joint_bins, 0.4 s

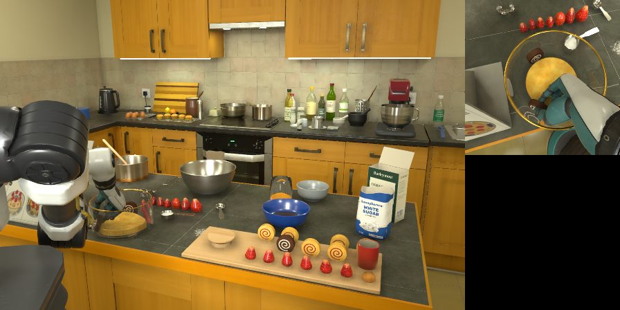R joints 40 -11 66 -11 -84 82, 634 -120 54, 18 57 -80, 38 -79 -48, 4, tips 17 33 124, 16 58 125, 6 45 63, -10 43 56, -22 42 51. Torso joints 446. Base. Camera -592 -362 557, 96 -14 -25, -15 -99 -1

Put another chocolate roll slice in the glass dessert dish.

128 128 128 128 128 128 27 128 123 128 127 133 128 128 128 128 128 128 128 128 128 128 128 128 128 128
